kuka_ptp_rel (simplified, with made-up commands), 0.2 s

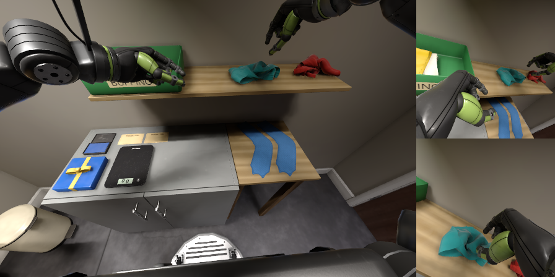R joints 125 56 -94 97 82 -61 48, 570 -231 1257, 34 22 -91, 93 3 36, 17, tips 15 24 124, 15 69 125, 6 43 74, -10 40 66, -22 39 59. L joints 105 55 -79 122 81 -44 101, 451 36 1224, 1 -86 -51, -100 -1 -1, 20, tips 15 -23 124, 15 -72 126, 6 -44 74, -10 -40 66, -21 -39 60. Torso joints 412. Base. Camera 101 -7 1379, 66 -5 -75, -8 -100 0

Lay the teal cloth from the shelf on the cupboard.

R: PTP_REL {A1 -1.20, A2 1.99, A3 0.72, A4 2.12, A5 0.03, A6 3.25, A7 -2.53}
R: GRIP(16.6)
L: GRIP(20.3)
